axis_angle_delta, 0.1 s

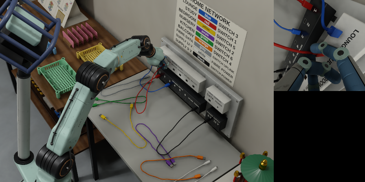R 669 203 232, 61 0 -79, 79 1 61, 25, tips 0 28 102, 8 -14 140, -9 -14 140. Base. Camera -269 -919 1465, 40 59 -70, 83 -56 1

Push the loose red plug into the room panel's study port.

position: 1.2 0.0 -0.4; rotation: 0.16 -0.98 0.06 0.7; gripper: 1.0; thumb: 0.0 0.0 0.0; index: -1.1 1.3 0.0; middle: 1.1 1.4 0.1
